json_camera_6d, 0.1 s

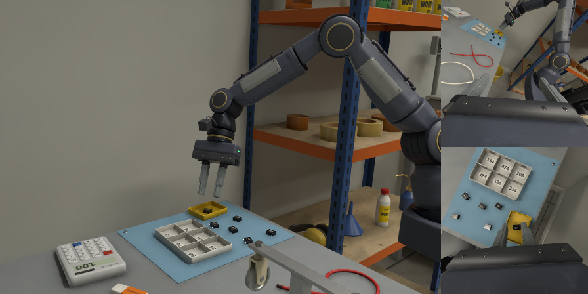R -27 108 1003, -19 97 -17, -92 -11 37, 28. L 467 67 560, -49 19 85, 68 -53 50, 110. Camera 414, 2 -97 -25
{"right": {"position": [-0.027, 0.108, 1.003], "rotation": [-0.338, -0.228, -0.913, -0.922, -0.113, 0.370], "gripper": 0.028}, "left": {"position": [0.467, 0.067, 0.560], "rotation": [-0.545, -0.828, -0.131, 0.682, -0.529, 0.505], "gripper": 0.110}}

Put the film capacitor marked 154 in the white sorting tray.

{"right": {"position": [-0.031, 0.112, 1.005], "rotation": [-0.339, -0.224, -0.914, -0.921, -0.119, 0.371], "gripper": 0.028}, "left": {"position": [0.468, 0.066, 0.560], "rotation": [-0.544, -0.829, -0.131, 0.683, -0.528, 0.505], "gripper": 0.110}}
